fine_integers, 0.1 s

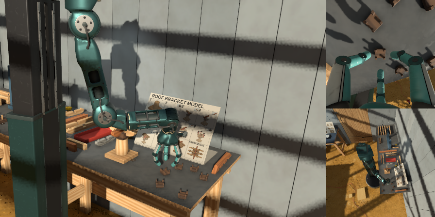R 368 207 65, 0 0 -100, 24 -97 0, 55, tips 0 -36 153, 31 18 153, -31 18 153. Base. Camera 591 -1051 696, -19 94 -29, 97 22 7
36820,20730,6487,31150,3806,18,5477,0,-3589,15269,3076,1776,15304,-3087,1782,15251,0,0,0

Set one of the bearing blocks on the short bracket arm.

36844,20758,6114,31172,3777,37,5494,0,-3599,15267,3076,1803,15298,-3117,1749,15245,-1,0,-1
